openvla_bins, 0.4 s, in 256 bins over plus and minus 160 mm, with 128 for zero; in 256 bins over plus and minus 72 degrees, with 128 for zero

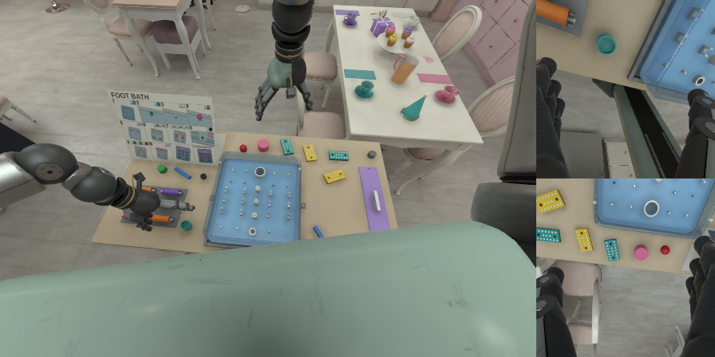R 45 -203 560, 0 47 88, -99 11 -6, 126, tips 0 -75 145, 23 74 147, 0 74 147, -23 74 147. L -316 115 619, 24 44 87, 94 -32 -10, 126, tips 0 76 145, 23 -74 147, 0 -74 147, -23 -74 147. Base. Camera 783, 0 -47 -88

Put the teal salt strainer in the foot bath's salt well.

128 128 128 128 128 128 255 128 128 128 128 128 128 128 128 128 128 128 128 137 129 133 129 128 145 255 128 128 128 128 128 128 128 128 128 128 128 128 128 128 128
